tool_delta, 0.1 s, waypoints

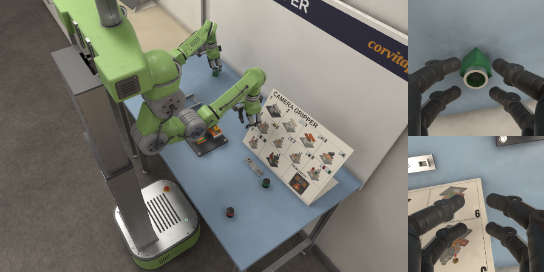R 186 1031 943, 0 100 0, -45 0 89, 22, tips 18 -19 147, 18 19 146, -18 19 146, -18 -19 146. L 51 1117 1448, 14 99 4, -27 0 96, 32, tips 19 25 146, 18 -24 147, -18 -25 146, -18 24 146. Base. Camera 1174, -1 77 64, 100 1 0

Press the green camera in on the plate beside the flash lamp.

R500499500500500502501t500500500i500501501m500501500r500499500 L501499514500500501492t500496500i500505500m500504500r500495500 B501500500
